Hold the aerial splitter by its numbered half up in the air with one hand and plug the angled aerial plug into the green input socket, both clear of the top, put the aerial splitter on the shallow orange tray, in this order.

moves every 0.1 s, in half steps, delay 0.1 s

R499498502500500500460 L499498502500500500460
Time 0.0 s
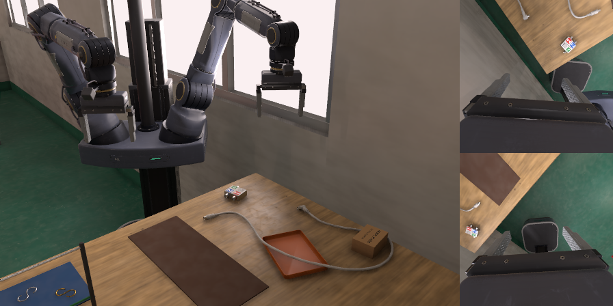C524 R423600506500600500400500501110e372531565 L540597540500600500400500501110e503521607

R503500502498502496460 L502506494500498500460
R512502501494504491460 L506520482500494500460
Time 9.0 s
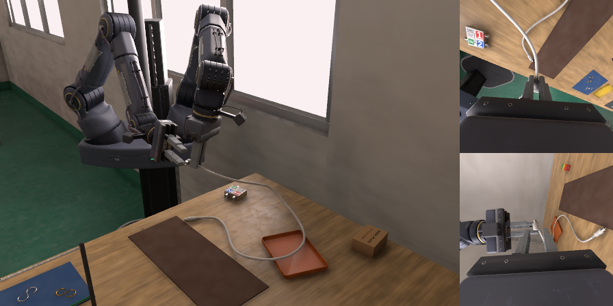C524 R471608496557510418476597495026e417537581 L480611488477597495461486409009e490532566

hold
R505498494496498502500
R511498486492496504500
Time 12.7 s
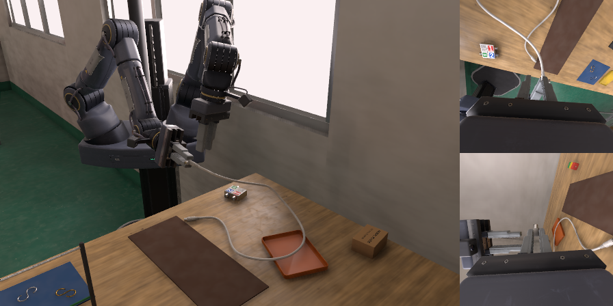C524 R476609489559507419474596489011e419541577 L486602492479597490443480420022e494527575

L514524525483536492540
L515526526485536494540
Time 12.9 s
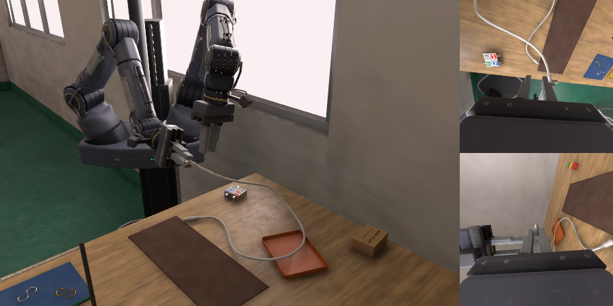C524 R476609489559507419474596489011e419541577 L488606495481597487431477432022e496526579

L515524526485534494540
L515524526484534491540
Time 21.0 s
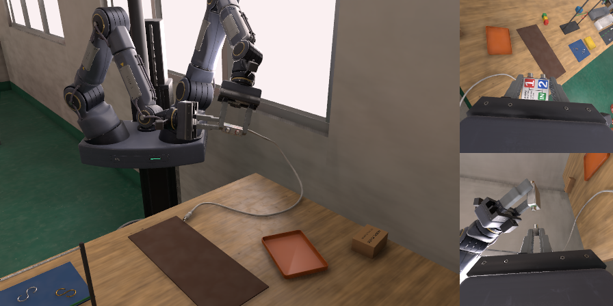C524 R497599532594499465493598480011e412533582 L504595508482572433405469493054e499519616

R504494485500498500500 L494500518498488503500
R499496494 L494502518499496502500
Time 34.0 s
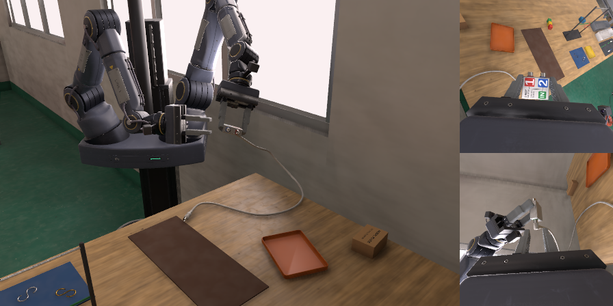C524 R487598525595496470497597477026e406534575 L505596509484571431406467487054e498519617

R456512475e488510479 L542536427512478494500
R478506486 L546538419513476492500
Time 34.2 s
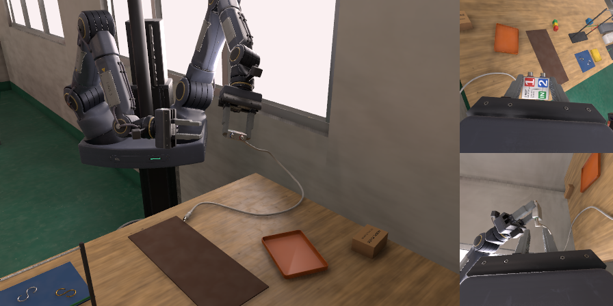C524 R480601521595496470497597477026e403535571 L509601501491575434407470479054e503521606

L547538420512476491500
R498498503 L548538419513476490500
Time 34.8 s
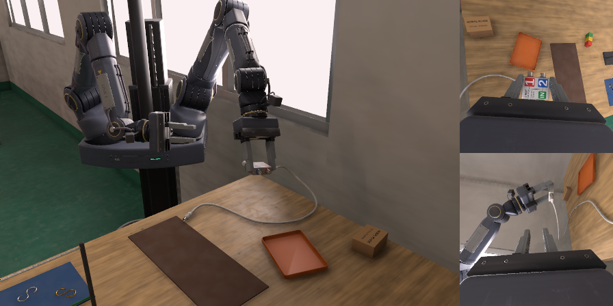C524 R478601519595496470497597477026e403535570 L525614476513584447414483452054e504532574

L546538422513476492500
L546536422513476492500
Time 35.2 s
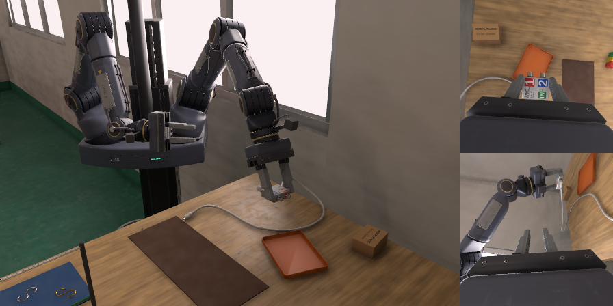C524 R478601519595496470497597477026e403535570 L533621461524587457422491439054e501543558

L533556442510484493500
L522564464506488495500
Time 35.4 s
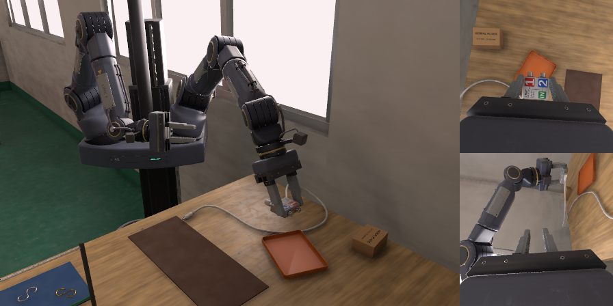C524 R478601519595496470497597478026e403535570 L539628452530588465427498431054e499560544

L510570483
L504558495
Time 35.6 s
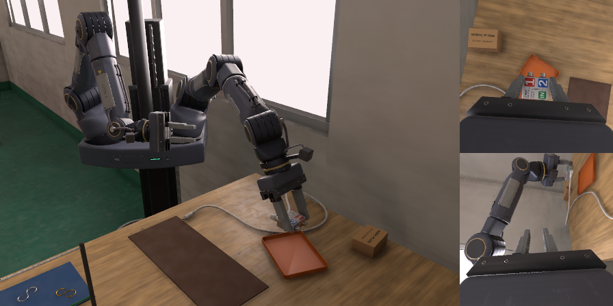C524 R478601519595496470497597477026e403535570 L541635448533589468430500428054e499568540

L500538500498500499500
L498520503
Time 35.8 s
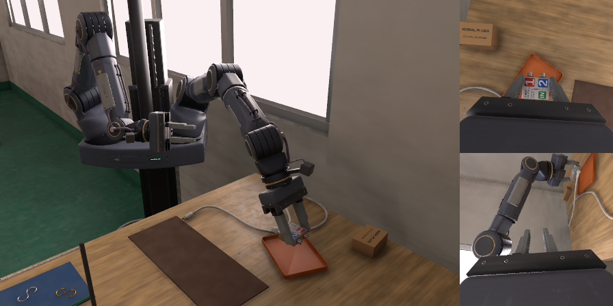C524 R478601519595496470497597477026e403535570 L541640448533589468430500428054e499569540

hold
hold
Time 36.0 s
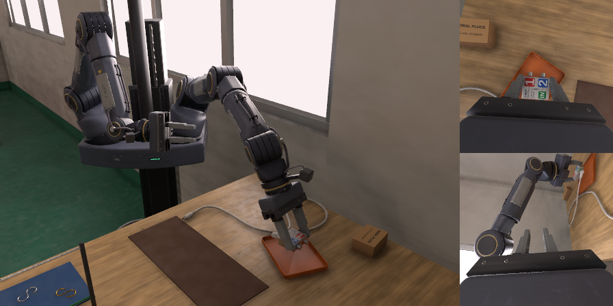C524 R478601519595496470497597477026e403535570 L541643448533589468430500428054e499570539

hold
L497504500
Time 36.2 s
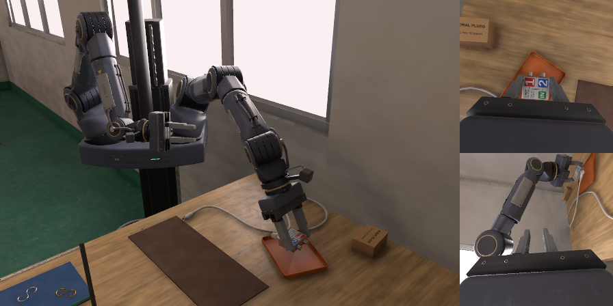C524 R478601519595496470497597477026e403535570 L541643448533589468430500428054e499570539

L497514500
L499524502
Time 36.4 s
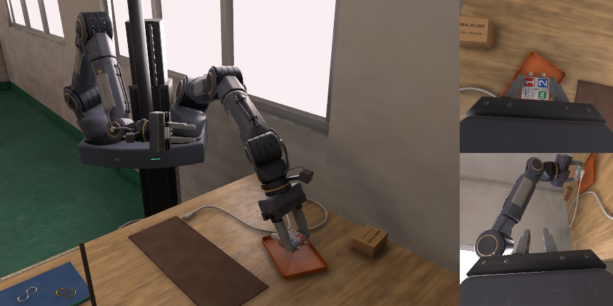C524 R478601519595496470497597477026e403535570 L541645448533589468430500428054e499571539

L499526502
L499524502
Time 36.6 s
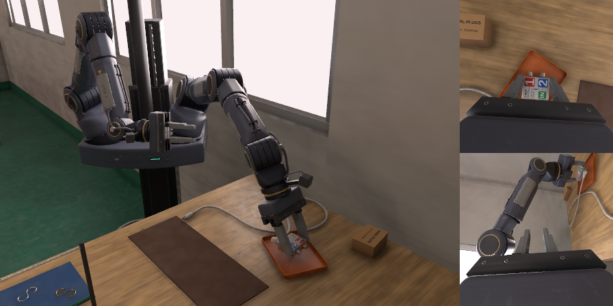C524 R478601519595496470497597477026e403535570 L541647448533589468430500428054e499571539

L499520502
L499514502
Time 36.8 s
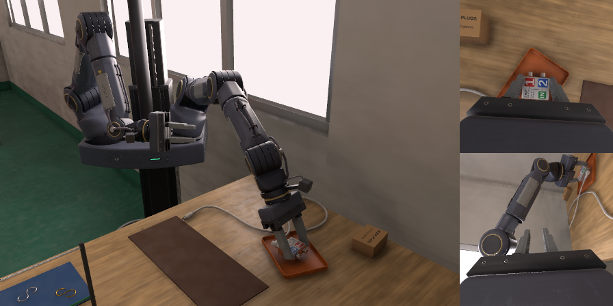C524 R478601519595496470497597477026e403535570 L541650447533589468430500428054e499574538

L499508502500500500515
hold
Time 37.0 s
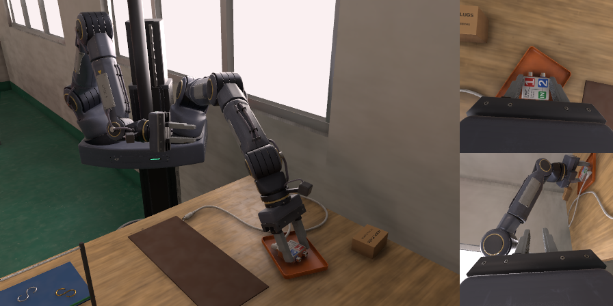C524 R478601519595496470497597477026e403535570 L541651447533589468430500428054e499574538

L498498503
hold
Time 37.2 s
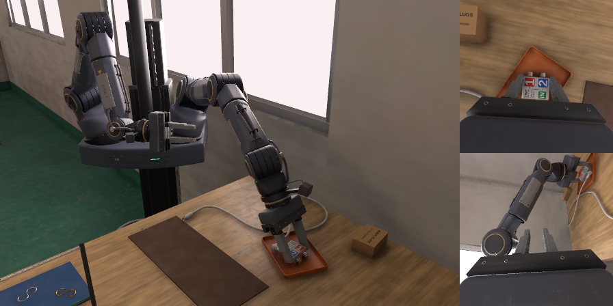C524 R478601519595496470497597477026e403535570 L541651447533589468430500428064e499575538

hold
hold
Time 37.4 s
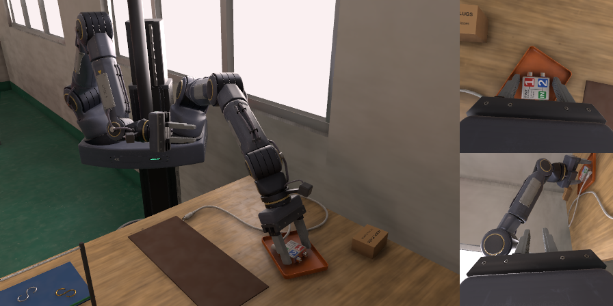C524 R478601519595496470497597477026e403535570 L541651447533589468430500428069e499575538

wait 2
L496488505
L492476507
L490460510
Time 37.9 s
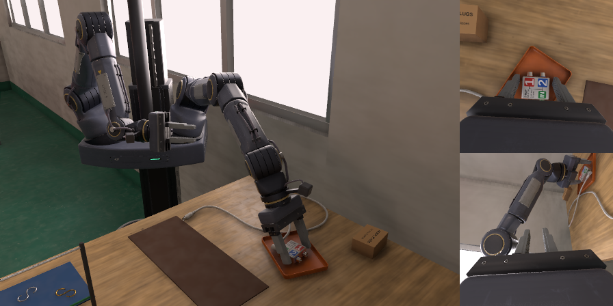C524 R478601519595496470497597477026e403535570 L541651448533589468430500428069e499574538

L488448513
L486436515e500456517
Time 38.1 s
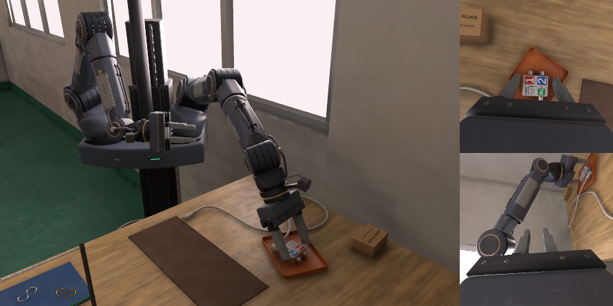C524 R478601519595496470497597477026e403535570 L540646449533589468430500428069e499568540

L484428515e499454522
L482424517
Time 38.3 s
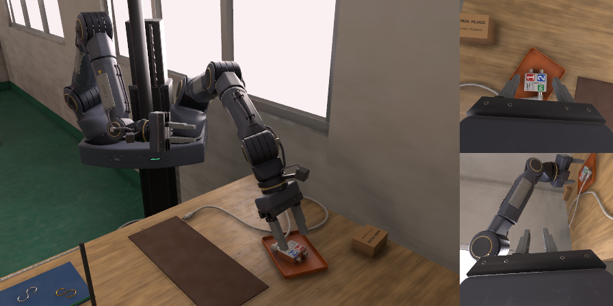C524 R478601519595496470497597477026e403535570 L539641450533589468430500428069e499565541

L482422517
L486434515
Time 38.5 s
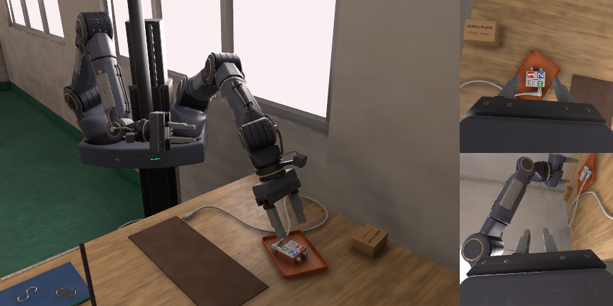C524 R478601519595496470497597477026e403535570 L537634451533589468430500428069e498560543

L490454513
L492474507
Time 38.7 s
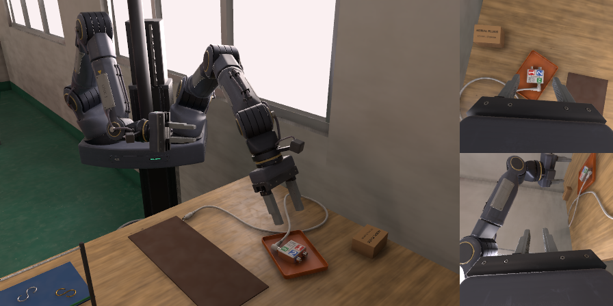C524 R478601519595496470497597477026e403535570 L536625453533589468430500428069e497555546

hold
hold
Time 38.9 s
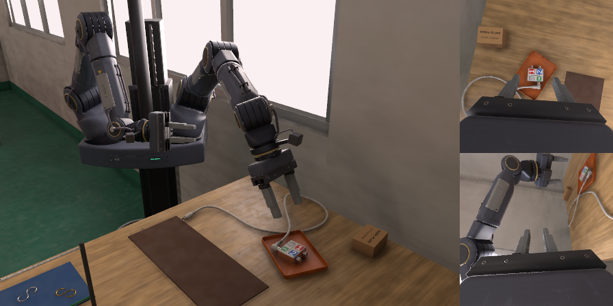C524 R478601519595496470497597477026e403535570 L535623453533589468430500428069e497554547

hold
hold
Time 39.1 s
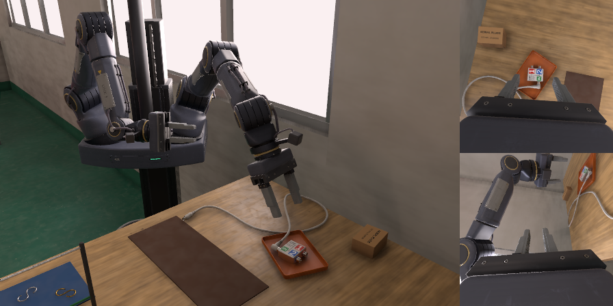C524 R478601519595496470497597477026e403535570 L535623453533589468430500428069e497554547

hold
hold
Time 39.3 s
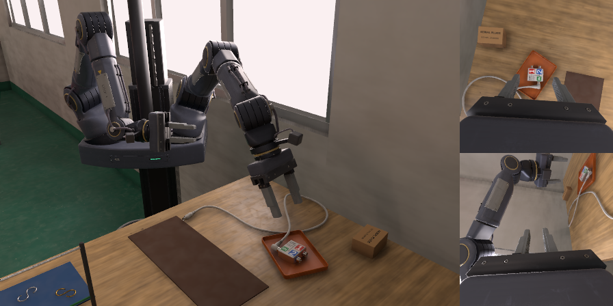C524 R478601519595496470497597477026e403535570 L535623453533589468430500428069e497554547

hold
hold
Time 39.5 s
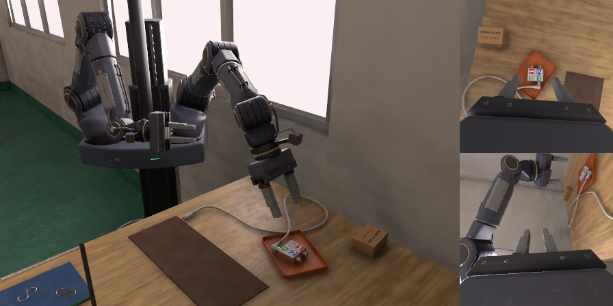C524 R478601519595496470497597477026e403535570 L535623453533589468430500428069e497554547

hold
hold
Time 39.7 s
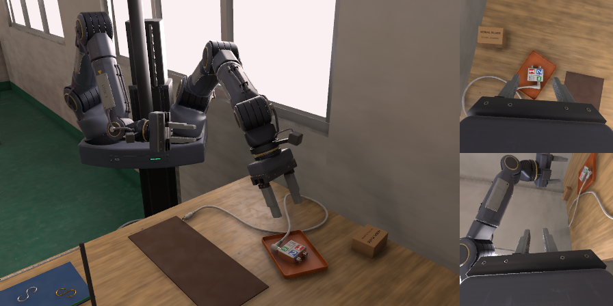C524 R478601519595496470497597477026e403535570 L535623453533589468430500428069e497554547

done
